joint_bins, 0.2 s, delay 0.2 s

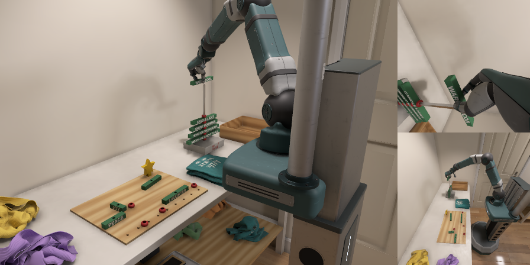R joints 32 28 90 13 -43, 628 -370 1099, 5 -51 -86, 100 2 5, 7, tips 16 32 124, 16 62 125, 7 45 63. Torso joints 647. Base. Camera -283 837 1371, 57 -75 -33, -80 -61 0

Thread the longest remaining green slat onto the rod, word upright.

128 128 127 128 128 0 128 128 128 128 128 128 128 128 128 128 128 128 128
